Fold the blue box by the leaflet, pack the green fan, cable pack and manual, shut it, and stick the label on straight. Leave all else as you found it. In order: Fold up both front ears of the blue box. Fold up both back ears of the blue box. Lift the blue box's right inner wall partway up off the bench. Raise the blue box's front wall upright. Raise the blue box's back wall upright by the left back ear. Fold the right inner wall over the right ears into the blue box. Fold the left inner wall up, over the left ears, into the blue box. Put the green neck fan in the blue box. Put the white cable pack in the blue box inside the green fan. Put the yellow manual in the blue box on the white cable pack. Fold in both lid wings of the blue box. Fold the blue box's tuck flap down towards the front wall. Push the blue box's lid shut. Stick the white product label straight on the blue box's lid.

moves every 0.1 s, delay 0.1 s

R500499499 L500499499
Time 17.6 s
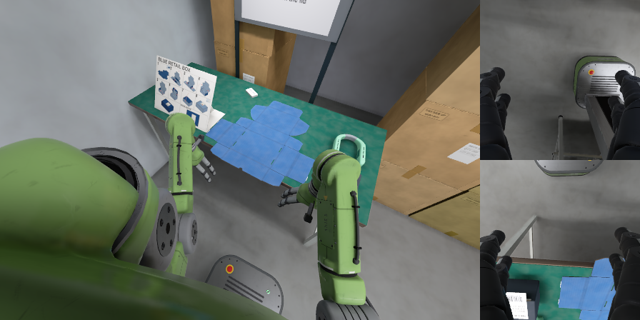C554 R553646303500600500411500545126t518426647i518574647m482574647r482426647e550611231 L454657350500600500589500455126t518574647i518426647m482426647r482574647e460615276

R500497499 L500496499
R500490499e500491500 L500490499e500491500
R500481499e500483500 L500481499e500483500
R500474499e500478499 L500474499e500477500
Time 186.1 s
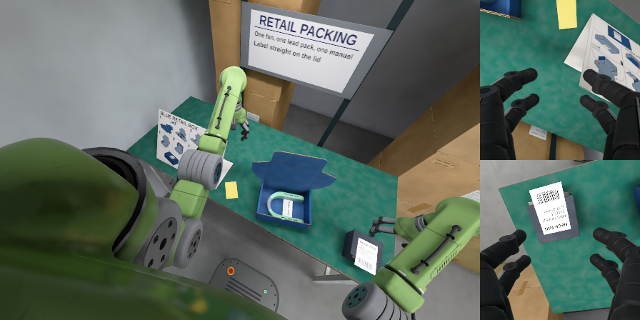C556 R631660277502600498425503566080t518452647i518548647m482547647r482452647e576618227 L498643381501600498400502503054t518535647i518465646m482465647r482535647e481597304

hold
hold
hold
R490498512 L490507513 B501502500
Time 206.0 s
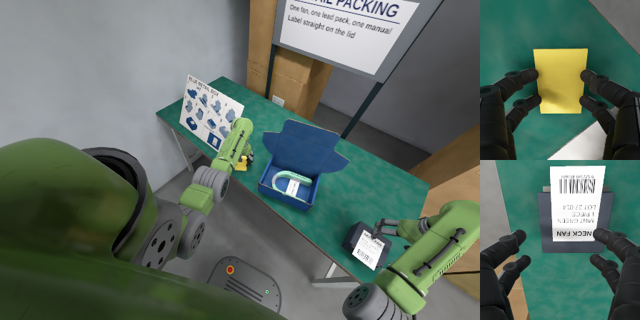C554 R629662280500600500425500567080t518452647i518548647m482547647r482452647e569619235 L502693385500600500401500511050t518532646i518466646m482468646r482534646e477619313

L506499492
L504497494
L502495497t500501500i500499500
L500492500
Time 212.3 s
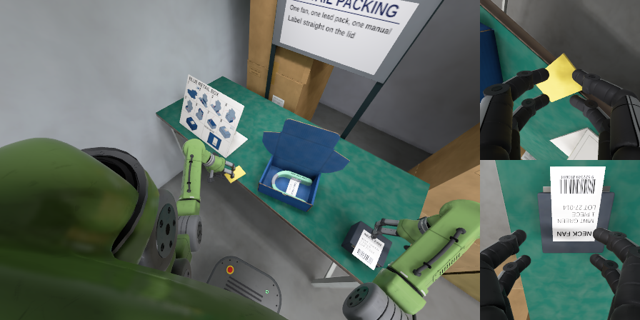C554 R629662280500600500425500567080t518452647i518548647m482547647r482452647e569619236 L485686363549586512413548515027t518522647i518479647m482479647r482521646e459629279

L492500493498476484500
L492501493497476484500
L491503492497477484500
L490507492499477483500
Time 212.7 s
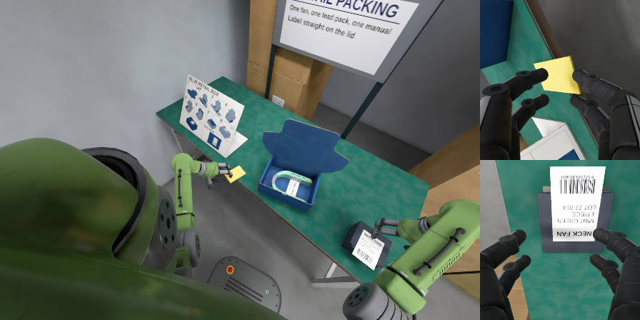C554 R629662280500600500425500567080t518452647i518548647m482547647r482452647e569619236 L482686361561574528427566484028t518522647i518478647m482478646r482522646e460631269

L490513491501480483500
L489523491503488485500
L490526492505495488500
L493517496505499493500
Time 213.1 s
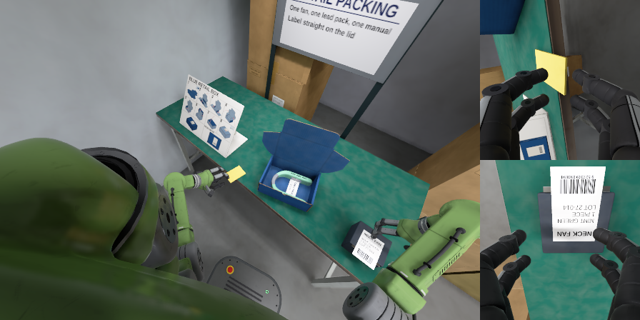C554 R629662280500600500425500567080t518452647i518548647m482547647r482452647e569619236 L479689359566561544449579467028t518522647i518478647m482478646r482522646e462633261

L497506498502500498500
hold
hold
L509500505
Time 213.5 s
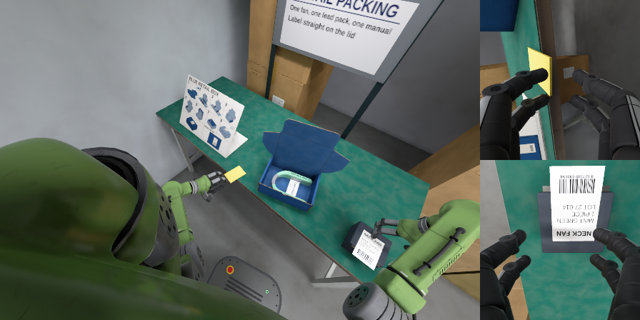C554 R629662280500600500425500567080t518452647i518548647m482547647r482452647e569619236 L477695357570553548456585470028t518522647i518478647m482478646r482522646e462635261

L517501511
L519501513
L516500512
L515500510
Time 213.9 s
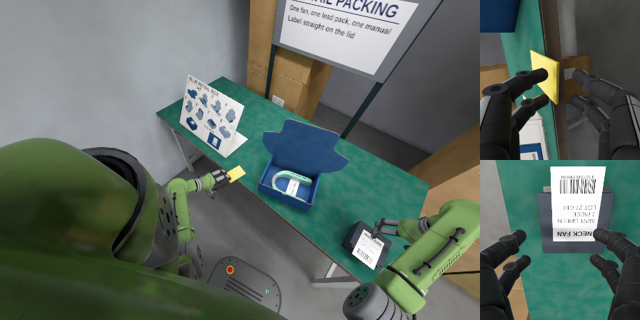C554 R629662280500600500425500567080t518452647i518548647m482547647r482452647e569619236 L482696361570553548456585470028t518522647i518478647m482478646r482522646e461635263

L514499508
L508499504
L503499501
hold
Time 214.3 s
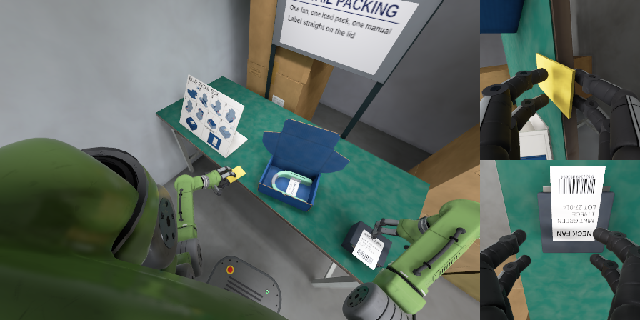C554 R629662280500600500425500567080t518452647i518548647m482547647r482452647e569619236 L487696365570553548456585470028t518522647i518478647m482478646r482522646e461636264

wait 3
L499500500
hold
hold
L499499499
hold
hold
Lt500494500i500505500m500504500r500495500
L499498500
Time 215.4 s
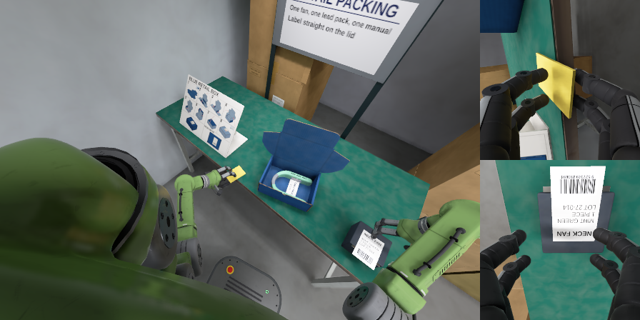C554 R629662280500600500425500567080t518452647i518548647m482547647r482452647e569619236 L487696365570553548456585470028t518522647i518478647m482478646r482522646e461636265

L499497500i500505500m500504500
L500496499t500494500i500505500m500504500r500495500
L500495499t500495500i500505500m500504500r500495500
L500494499t500495500i500505500m500504500
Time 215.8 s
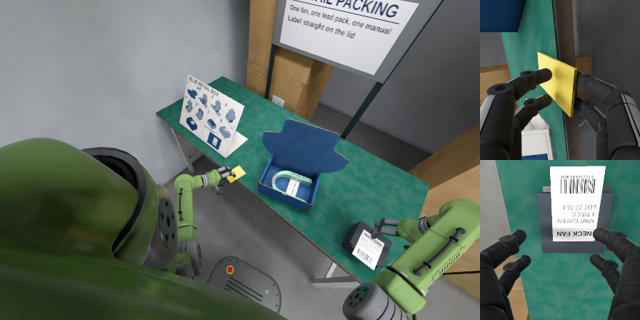C554 R629662280500600500425500567080t518452647i518548647m482547647r482452647e569619236 L487695365570553548456585470018t518516647i518483647m482482646r482517646e461636264

L500493500t500494500i500505500m500504500r500495500
L500493500t500495500i500505500m500504500r500501500
L501492501t500494500i500505500m500504500
L501493501i500505500m500505500
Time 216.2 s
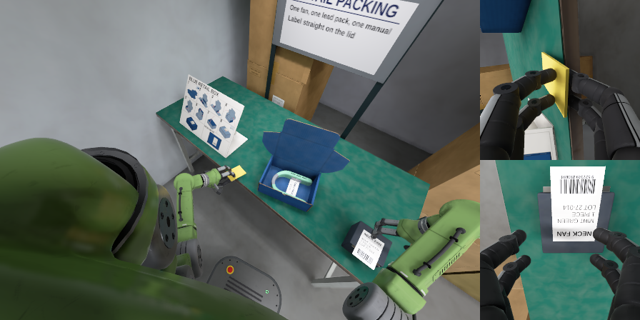C554 R629662280500600500425500567080t518452647i518548647m482547647r482452647e569619236 L487692365570553548456585470004t519508647i518488647m482487646r482515647e461635264

L501494500t500500499i500500499m500505500r500498499
L501494500i500500499m500505500r500498499
Lt500500499m500505500
Lt500496499i500506499m500502499r500496499
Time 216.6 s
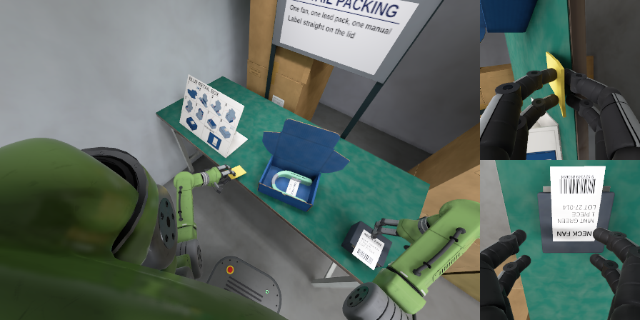C554 R629662280500600500425500567080t518452647i518548647m482547647r482452647e569619236 L488690365570553548456585470003t519508647i518489647m482492647r482515647e461635263

Lt500493498i500510497m500505497r500492498
hold
L499498500m500505497r500495498
L502489501
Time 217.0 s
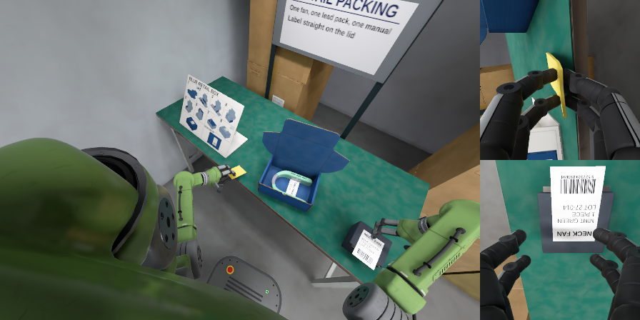C554 R629662280500600500425500567080t518452647i518548647m482547647r482452647e569619236 L488690365570553548456585470000t519506647i518490647m482494646r482512646e461635263

L504478502
L507472502500502500500m500504498
L509470502500504501500
L515467502499508502500
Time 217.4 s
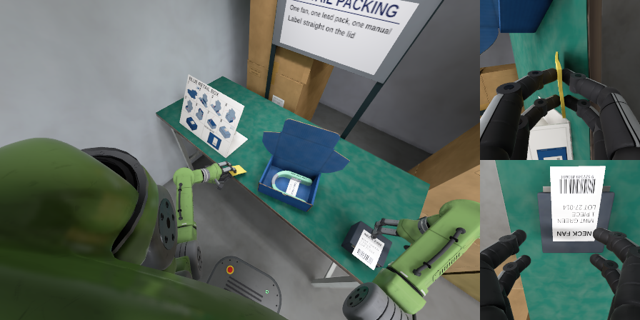C554 R629662280500600500425500567080t518452647i518548647m482547647r482452647e569619236 L489684366570553548456585470000t519506647i518490647m482495645r482512645e461633263

L520464502498512503500
L524463501498515504500
L528464499498518505500
L531469497498519505500
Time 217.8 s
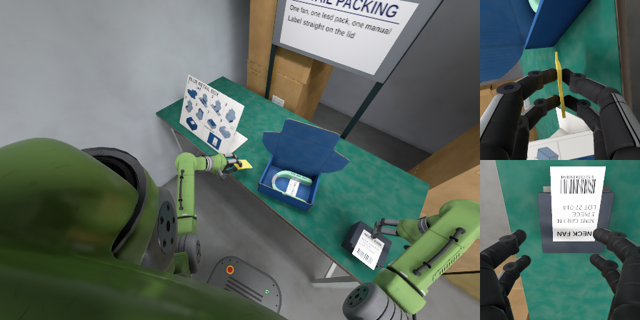C554 R629662280500600500425500567080t518452647i518548647m482547647r482452647e569619236 L498669367574558535448582476000t519506647i518490647m482495645r482512645e460630268

L532475496498520504500
L534482495499520504500
L535486494500520504500
L537490492500520504500
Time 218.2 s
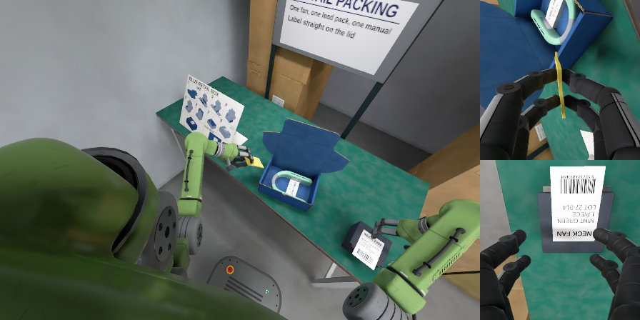C554 R629662280500600500425500567080t518452647i518548647m482547647r482452647e569619236 L509659365576563516438578488000t519506647i518490647m482495645r482512645e461625280

L537491492500520503500
L539493491500520503500
L541494490500519503500
L544496487500517503500
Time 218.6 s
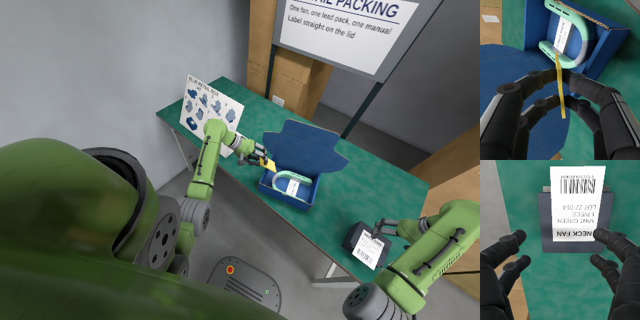C554 R629662280500600500425500567080t518452647i518548647m482547647r482452647e569619236 L525655361574567494433574507000t519506647i518490647m482495645r482512645e466621291

L546498484500516502500
L547501481500513502500
L546504481500510501500
L542513481501509500500
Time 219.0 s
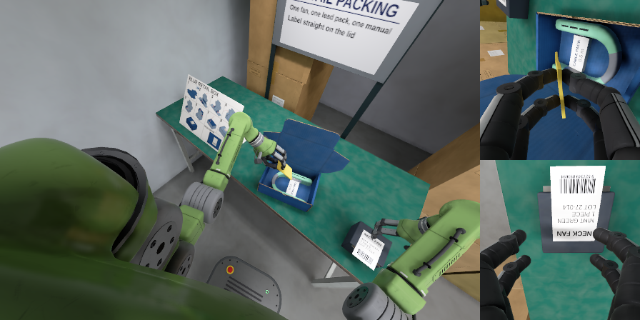C554 R629662280500600500425500567080t518452647i518548647m482547647r482452647e569619235 L546655354567570475434571524000t519506647i518490647m482495645r482511645e474618298

L535522484501507500500
L522529490500504500500t500494497i500509496m500503499r500497499
L508530496
L499521499
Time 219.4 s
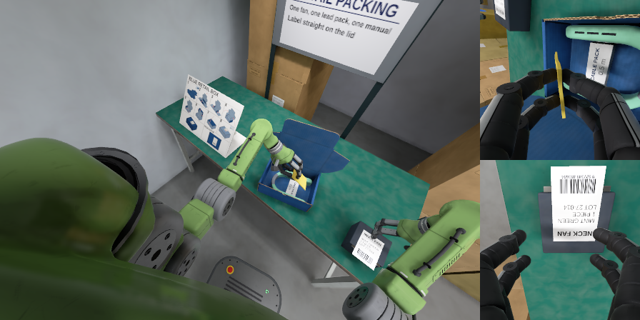C554 R629662280500600500425500567080t518452647i518548647m482547647r482452647e569619236 L560663348563571468436570531000t519506647i518490647m482495645r482512645e481619301

hold
hold
hold
L500511499501500501500
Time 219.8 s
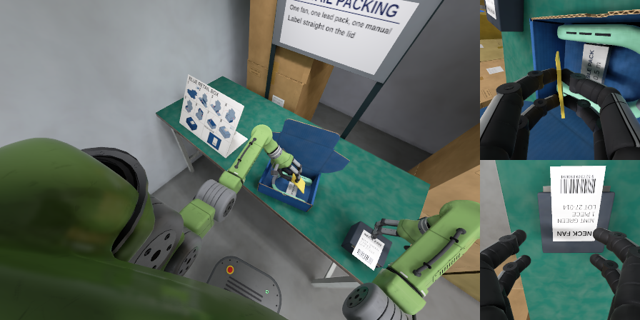C554 R629662280500600500425500567080t518452647i518548647m482547647r482452647e569619235 L561668347563571469436571531000t519506646i518490647m482494645r482511645e482621301

L500523499502500502500
L500526498501500503500
L499522499501500502500
L499518499501500502500
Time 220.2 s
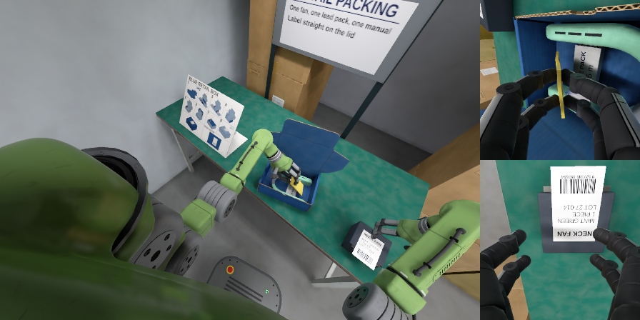C554 R629662280500600500425500567080t518452647i518548647m482547647r482452647e569619236 L561674348562572470435569532000t519506646i518490647m482494645r482511645e482622301

L499515499
L499507499501500501500
L499502499
hold
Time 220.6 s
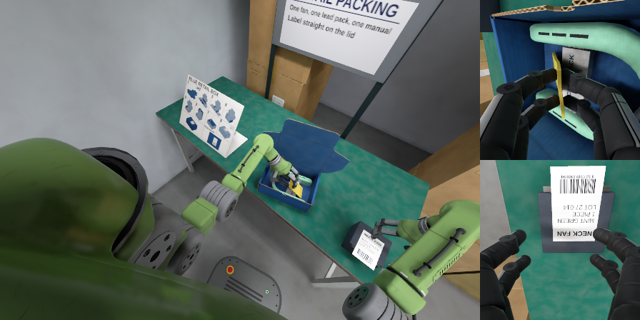C554 R629662280500600500425500567080t518452647i518548647m482547647r482452647e569619235 L561682347560574470433567532000t519506646i518490647m482494645r482511645e483623301

hold
L499499499501499501500t500496498i500507497m500503499r500498499
L499499499501499502500t500499500i500503499m500501500r500499500
L499500500502500504500t500501500i500499500m500499500r500501500
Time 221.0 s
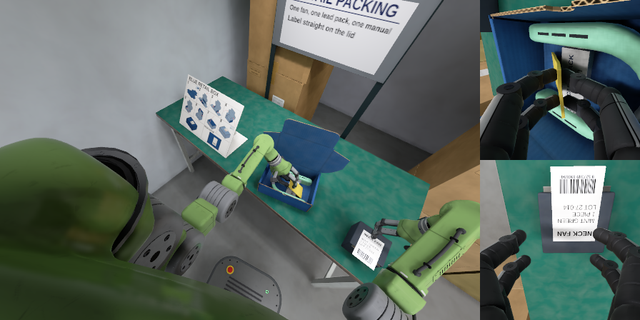C554 R629662280500600500425500567080t518452647i518548647m482547647r482452647e569619235 L561682347560575470433567533000t519506646i518490647m482494645r482511645e483624301

L499500500503500505500t500501500m500499500r500501500
L500500499503500506500t500502500i500498500m500498500r500502500
L499500499503500506500t500502500i500497500m500497500r500503500
L498501500503500507500t500507500i500494500m500493500r500506500
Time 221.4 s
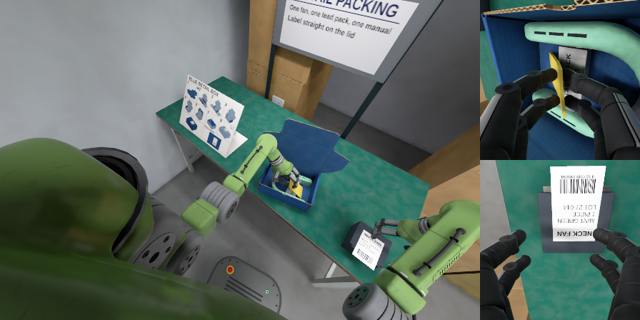C554 R629662280500600500425500567080t518452647i518548647m482547647r482452647e569619235 L561682347555580474429561535003t519508647i518489647m482493646r482513646e484623300

L497501500504500507500t500512500i500490500m500488501r500512501
L496500501504500507500t500512500m500488501
L494499502504500508500r500507501
L491498503504500509500m500495500r500501500
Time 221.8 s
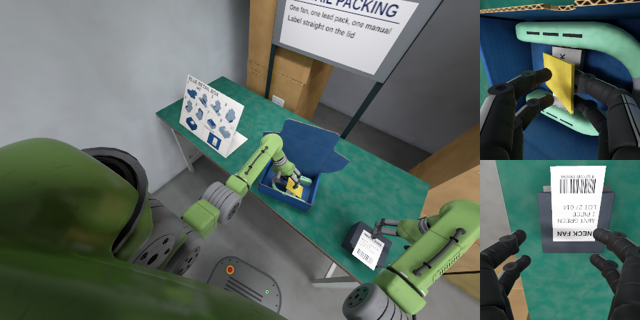C554 R629662280500600500425500567080t518452647i518548647m482547647r482452647e569619235 L560683348546586478423551538022t518519647i518481647m482483646r482522646e485622299

L490497503504500509500r500498500
L490496503504500509500
L491494503504500509500
L494488503504500509500
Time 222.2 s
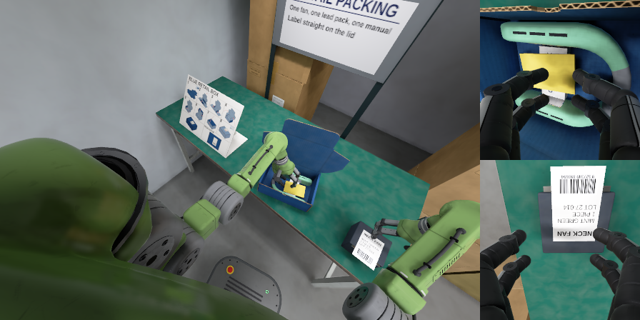C554 R629662280500600500425500567080t518452647i518548647m482547647r482452647e569619235 L556682350535592483417539540028t518522647i518478647m482478647r482523646e487621299

L497482501504500509500
L500473499505500509500
L501465498504500508500
L503461497503501507500
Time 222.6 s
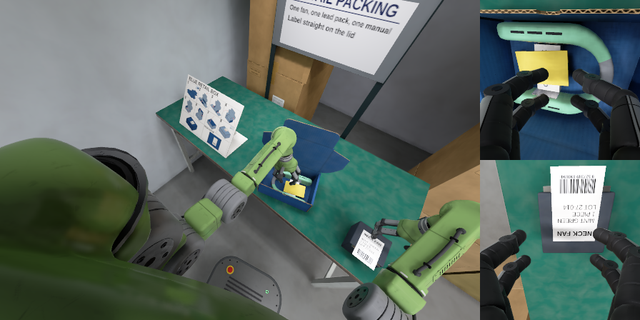C554 R629662280500600500425500567080t518452647i518548647m482547647r482452647e569619235 L554676350523597489413526542028t518522647i518478647m482478647r482522646e489617299

L503464497502501505500
L501478498501500503500
hold
hold
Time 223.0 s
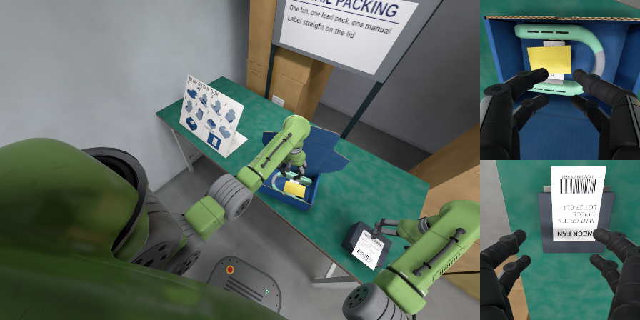C554 R629662280500600500425500567080t518452647i518548647m482547647r482452647e569619236 L555663350516598492412518544028t518522647i518478647m482478647r482522646e492610299

L499499500
R498498502500498500500t500502500i500498500m500497500r500502500 L497499500501501499500t500502499i500497499m500498500r500502500
R496495513503489499500t500508500i500492500m500492500r500508500 L485498504503508498500t500506499i500494499m500494500r500506500
R494492527505477498500t500511500i500488500m500488500r500511500 L471498508506515495500t500506500
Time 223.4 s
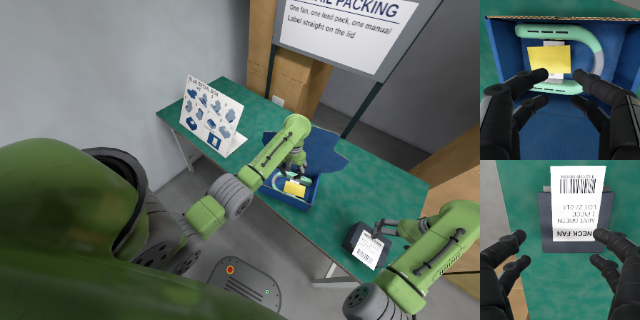C554 R628662280500600500425500566079t518452647i518547647m482547647r482452647e569619236 L555662350516598493412517544029t518522647i518478647m482478647r482522646e492610299

R492488540507468498500t500510500i500488500m500488500r500511500 L455497514509523492500i500496500
R491486547508463498500t500510500i500488500m500488500r500512500 L443498517511529491500
R491485549509461498500t500501500i500498500m500498500r500502500 L438497519512532491500
R491486549509460498500t500511498i500485497m500485497r500515497 L438497520513533490500
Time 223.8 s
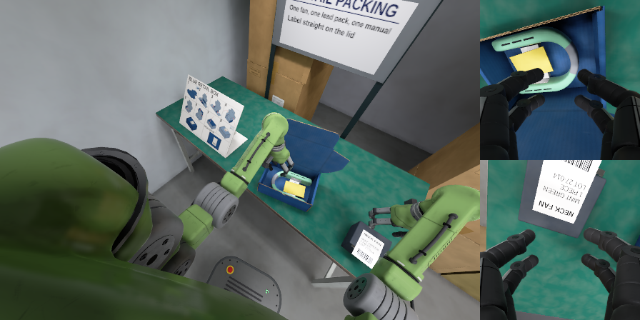C554 R627659293500600507407498537057t518463647i518536647m482536647r482463647e571619241 L542661355523597497427519565039t518528647i518473646m482473647r482528646e481617295

R492486549509460499500t500503500i500497500m500498500r500503500 L441497522513534489500
R493487548509460501500t500506500i500496500m500496500r500505500 L447497525512534489500
R493486549509460503500t500513497i500483496m500483496r500517496 L465494536509534488500
R493486548508461504500t500501499i500501500m500500501r500501500 L484492546507534486500
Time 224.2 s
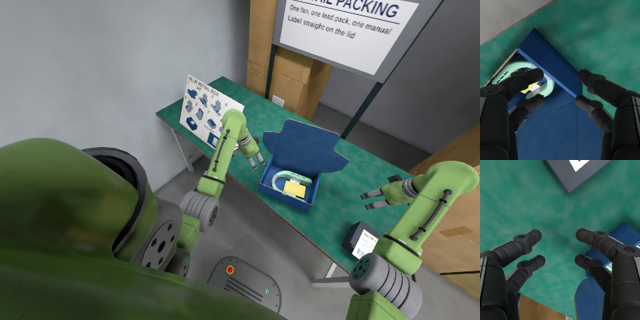C554 R624653314495598518402498480040t518471647i518527646m482527646r482472646e578616251 L518660364537593501468512594040t518528647i518473646m482472647r482528646e469622294

R494488544507465505500t500499500 L498491549504531486500
R495490539506469504500i500509502m500509502r500491502 L505491546503527487500
R495490534506473504500 L508490541502524489500
R495489530505475503500 L508491534502520490500
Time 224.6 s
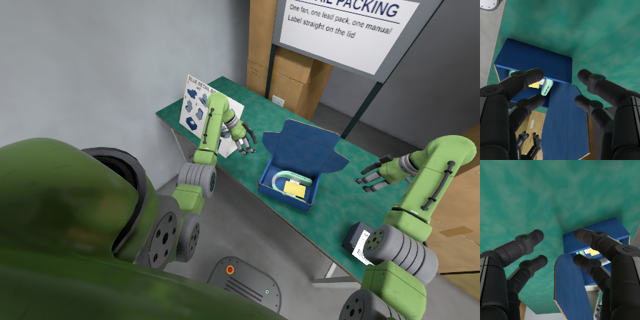C554 R621648333478595520426497433036t518474646i518526646m482525647r482475646e587607265 L513657381552584486515507599040t518528647i518473646m482472647r482528646e468613317

R495490527505477503500m500501500 L507492528502517492500
R497493518504484502500 L505495517502511495500
R499496507502493501500 L502496506
hold
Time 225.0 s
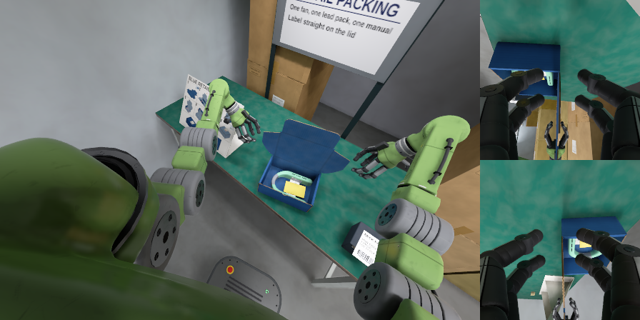C555 R618645346466593516455499411039t518473647i518528646m482528647r482472646e592598275 L516653395558576471543501590040t518528647i518473646m482472647r482528646e469598336

hold
hold
hold
L501500499
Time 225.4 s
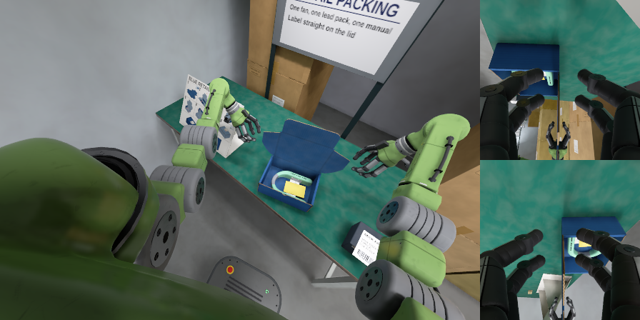C554 R618644346466593516457500410039t518473647i518528646m482528647r482472646e592597276 L516653396558577472544500590040t518528647i518473646m482472647r482528646e469598337

L501499498
L501499497
hold
hold
